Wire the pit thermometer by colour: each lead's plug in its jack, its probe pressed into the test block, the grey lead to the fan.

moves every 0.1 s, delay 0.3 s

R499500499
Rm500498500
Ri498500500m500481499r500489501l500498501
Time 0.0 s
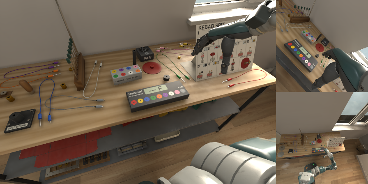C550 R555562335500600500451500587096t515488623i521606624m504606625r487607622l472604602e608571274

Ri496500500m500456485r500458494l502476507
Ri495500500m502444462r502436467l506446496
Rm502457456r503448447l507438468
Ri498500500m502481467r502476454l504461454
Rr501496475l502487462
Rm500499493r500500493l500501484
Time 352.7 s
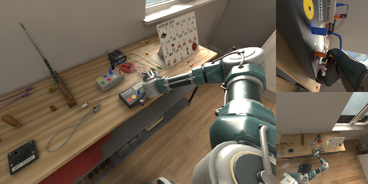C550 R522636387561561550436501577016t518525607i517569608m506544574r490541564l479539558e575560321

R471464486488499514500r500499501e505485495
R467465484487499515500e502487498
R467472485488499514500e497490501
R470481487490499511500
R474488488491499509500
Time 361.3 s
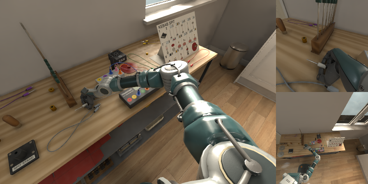C550 R420649351464586463429500570005t518531606i519559608m506543575r490540566l478539560e530578332

Rt501509495i502491495m500500497r500500497l501500498
Rt501515492i503486491
Rt502516492i503485491m500500497r500500497l501500497
Rm500500497r500500497l501500497
Rm500500497r500500497
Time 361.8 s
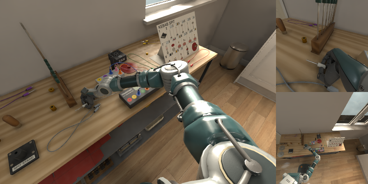C550 R420649351464586463429500570001t518534606i519557608m506543573r490540565l479539559e530578332

R500500498t502515492m500500497r500500497l500500498
Rm500500497r500500497l500500498
R500499498
R500496498501499499500m500500497r500501497l500501498
R501492499503498497500t502513494i503487493m500500497l500501498
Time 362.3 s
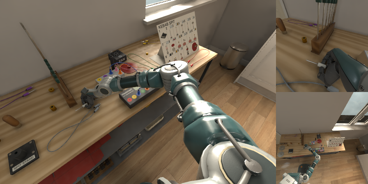C550 R420649351463586463429500570000t518535606i519556607m507543569r490540561l479539555e530578332

R503485500505497496500t501508496i502491495m500500497l500501498
R505479501507496494500t500506497i501493496m500501498r500501499
R509474503509494492500l500501499
R512468506512492490500t501507497i502492496r499501499
R516463509515491488500t501509496i502490495m500501499r499501499e505466505
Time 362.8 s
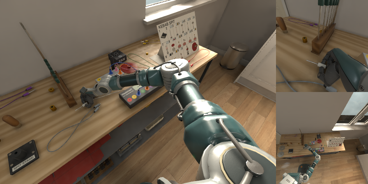C550 R421647351467588466427500569000t518535606i518557608m507543564r490541557l479540552e531576333

R519460512517490487500t501511495i502489494r499501499e506463504
R524457516520488486500t502512494i502487492r500502499
R527456520522487486500t502514493i503486491
R529457524524487486500t502515492i503485490
R530461528525487487500
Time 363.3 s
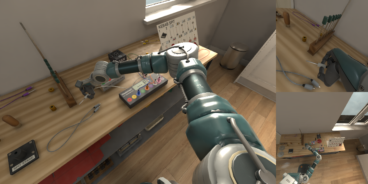C550 R428631356487598483419500558001t517535606i518557608m507545563r490542556l478541551e534561335

R530467533525487488500e518477496
R529473537525486490500t502511495i502489494e517482496
R526481540525487491500t502506497i501493496
R523487541525488492500
R520494539523489494500i495493496
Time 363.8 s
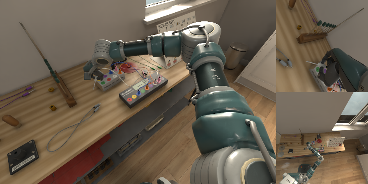C550 R444611371510597524408500539001t517535606i519556608m507545562r490543556l478542551e542546334

R517499536520490496500
R513507532517492497500
R510512528514493498500
R506515523511494498500
R504517517508496499500
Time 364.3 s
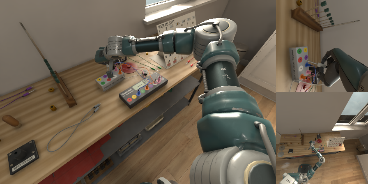C550 R456605392512577562402500519001t518534606i519557608m507545562r490543556l478542551e549545332

R502516511506498500500
R501515506503499500500
R500513502e496507501
R500511500e496504502
R500508499
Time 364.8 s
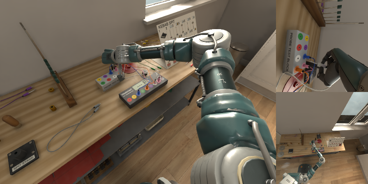C550 R459613405508565576401500510001t518534606i519557608m507545562r490543556l478542551e550554332

R500505499
hold
hold
hold
hold
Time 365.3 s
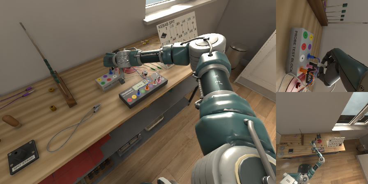C550 R459618406508564576400500510001t518534606i519557608m507545562r490543556l478542551e549555333

R500499499
R500498499
hold
hold
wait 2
R499501499
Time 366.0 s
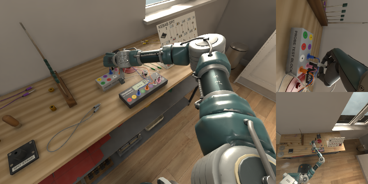C550 R459617406508564576400500510001t518534606i519557608m507545562r490543556l478542551e549555333

R499504498
R499506498
R499506498
R499505498
R499505497
R500504498
R500503498t500506498i501492495
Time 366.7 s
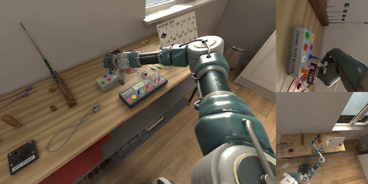C550 R459620405508565576400500510001t518534606i519557608m507545562r490543556l478542551e549557333

R500502498
R500502498
R500501498
R500501498
R500501498
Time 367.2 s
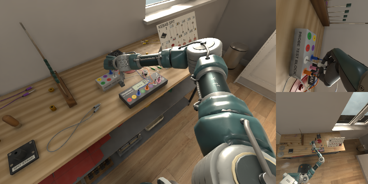C550 R459622405508564576400500510002t518534606i518556608m507545562r490543556l478542551e548558333

R500502498
R500499499t501508497i502491495
hold
hold
hold
hold
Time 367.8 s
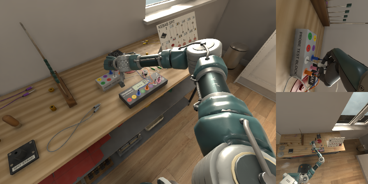C550 R459622405508565576400500510002t517534606i519556608m507545562r490543556l478542551e548559333

hold
R499498498t501507497i501492495
R499497499
R499497500
R498498502
R497499502
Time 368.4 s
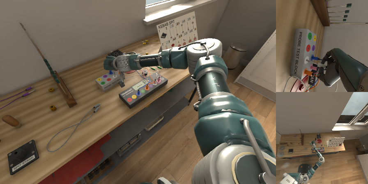C550 R459622405508565576400500510002t517534606i519556608m507545562r490543556l478542551e548559333

R498499501501500500500
R499500499
R500501498
R500501498
R500501498
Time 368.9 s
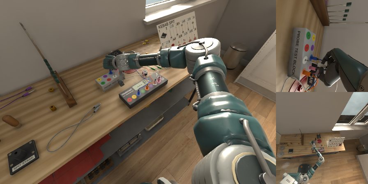C550 R458622406508564576400500510002t518534606i519556608m507545562r490543556l478542551e547558333

R500501498
R500501498
R499501498
R499501498
R499501498
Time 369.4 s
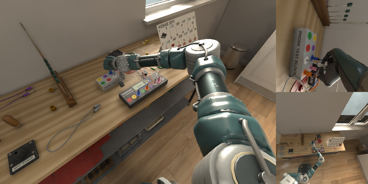C550 R458623406508564576400500510002t518534606i519556608m507545562r490543556l478542551e548559333

R500502498
R500503497
R500504497
R500503497
R500499499t502509496i502491495
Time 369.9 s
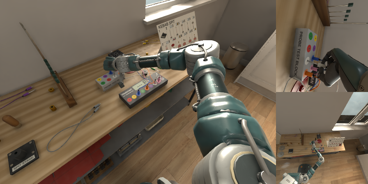C550 R458624406508564577400500510002t518534606i519556608m507545562r490543556l478542551e547560333

hold
hold
hold
hold
hold
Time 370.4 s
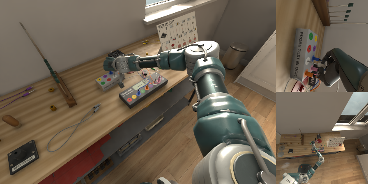C550 R458624406508564576400500510001t518534606i519556608m507545562r490543556l478542551e547560333

R500499498
R501499497t502512494i502488493m500500501
R501499496
R501499495t502513494
R500499494
R501499493
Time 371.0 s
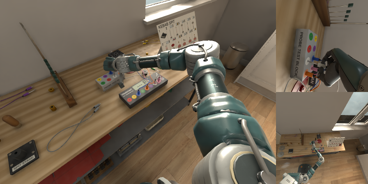C550 R458624405508564576400500510001t518534606i519556608m507545562r490543556l478542551e548560333

R501499493
R501499494499500500500
R500499494
R500500494t501514493i503486492m500500499
R500504495
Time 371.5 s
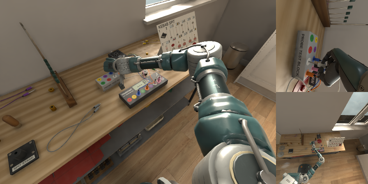C550 R459624403508564577400500510001t518535606i519556608m507545563r490543556l478542551e550561332

R501508497t501516491i503485490
R500510498t502518489i504482488
R500511498t502520487i504480486
R500513498t503523485i505478484
R501513498t503525483i506476481
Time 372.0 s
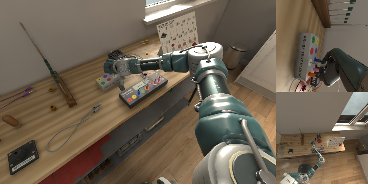C550 R459625401507565576400500510001t518535606i518557608m507545562r490543556l478542551e550562332

R501512497t504525482i506475480
R501511498
R501509498
R501507498
R501506498
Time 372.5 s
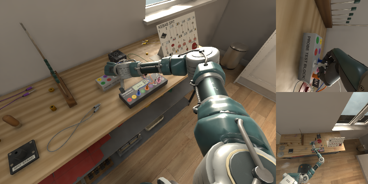C550 R459630402507564576400499510000t517536606i518557608m507545562r490543556l478542551e549565332

R501506498
R501506497
R501507497
R501507498
R501507498
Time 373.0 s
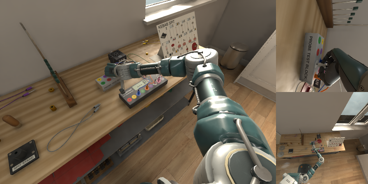C550 R459631402507564576400499510000t518536606i518557608m507545562r490543556l478542551e549566332

R501507497
R501508497
R501508498
R501508498
R502509498
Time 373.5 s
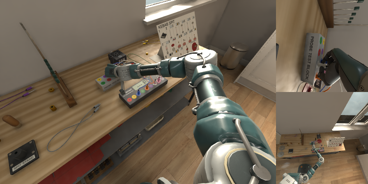C550 R459633402507564576400499510000t518536606i518557608m507545562r490543556l478542551e549567332

R502510498
R502511498
R502512497
R502513497
hold
hold
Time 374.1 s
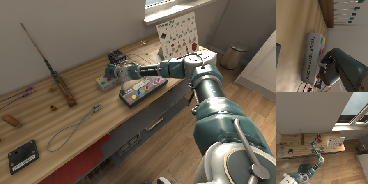C549 R458633402507564576400499510000t517536605i518557608m507545562r490543556l478542551e548568333

R501506498t504522486i506477483m500500501r500500501
R500500499t502511495i502489492m500499505r500498504l501498502
R500499499t501496500i500505498m500497508r500498508l501498506
Rt500490502i499511500m500499508r500498508l500498505
Rt500489502i499512500r500499507
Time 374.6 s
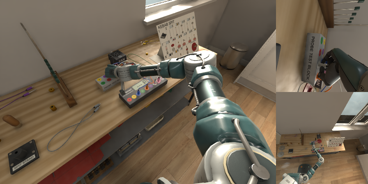C550 R458633402507565576400499510000t517536606i518557608m507545564r490543557l478541551e548568332

R501499500t500490502m500501506r500499505l500500502
R501496500t500497500i500502500r500500504
R501490499t500500499i500499500m499501506r500500503l501500502
R501481498500502500500m499501506
R502472496499503500500m499501505l500500502e505479501
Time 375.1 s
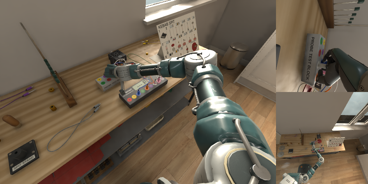C550 R459633401507565576400500510017t517524608i517569608m507543571r490540566l478539557e549567332

R505463495497506500500r500500499e505473501
R508458496496509501500m500500499r500500498l500500501
R510459497496511501500
R509465497496511501500
R509468498496510500500m500500498
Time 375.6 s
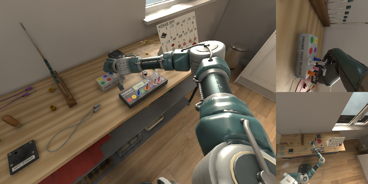C550 R461619400513567573402500517016t517525606i517568608m506544578r490540567l478539560e552558332

R509469499495510501500e501481499
R510469499495511501500
R511469499495512502500
R512469500495513502500
R514468500495513502500
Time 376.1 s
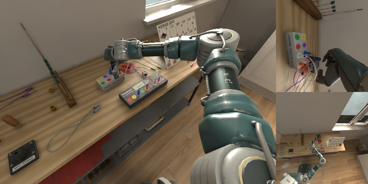C550 R466602399524573564406500535015t517525606i517568608m506544575r490540566l479539560e554548331

R516463501494516503500
R518459501493518504500
R517462501494518504500e498484498
R514469500495515503500e498486498
R510478500497510502500e498491499
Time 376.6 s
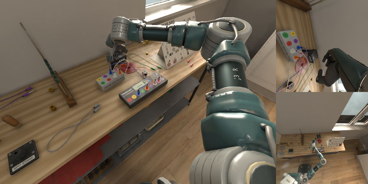C550 R474588399533579551416500555015t517525606i517568608m506544574r490540566l479539560e555543330

R506485500498506501500e499494499
R503492499499503501500
hold
R500500498
hold
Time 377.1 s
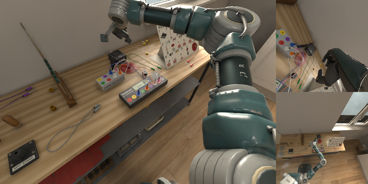C550 R480576400538584538429501570015t517525606i517568608m506544574r490540566l479539560e555537329

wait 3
B502502506
B505506517
B509510532
B513515545
B516519556
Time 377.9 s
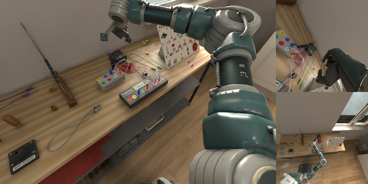C550 R480576399538584538429500570015t517525606i517568608m506544574r490540566l479539560e555537329

B518522565
B520525573
B521527578
B522528582
B522528583
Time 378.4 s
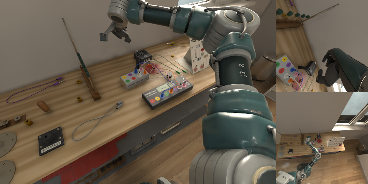C550 R479576399538584538429501570015t517525606i517568608m506544574r490540566l479539560e558537327

B522528582
B521527578
B519525573
B518522566
B515519557
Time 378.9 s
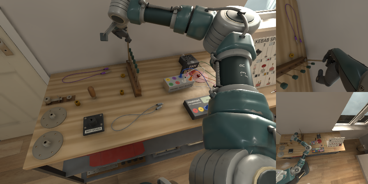C550 R480576399538584538429501570015t517525606i517568608m506544574r490540566l479539560e559537327

B513515546
B509511534
B506507520
hold
hold
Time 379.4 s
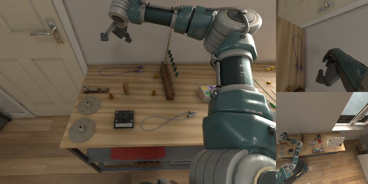C550 R480576399538584538429501570015t517525606i517568608m506544574r490540566l479539560e558537328

hold
hold
hold
hold
hold
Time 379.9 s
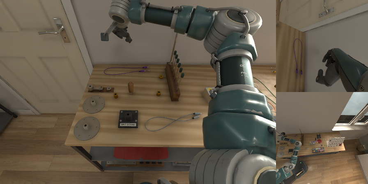C550 R480576399538584538429500570015t517525606i517568608m506544574r490540566l479539560e555537329

hold
R502504500500502501500
R505509502500504502500
R508518506499506503500
R511524509498508503500
R515533513497512504500
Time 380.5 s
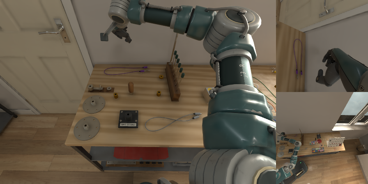C550 R480576400538584538429500571015t517525606i517568608m506544574r490540566l479539560e555537329

R517539515496514504500
R517538514497513504500
R514533512498511504500e496512503
R513529510498510504500e497510502
R513528510498510504500e496510502
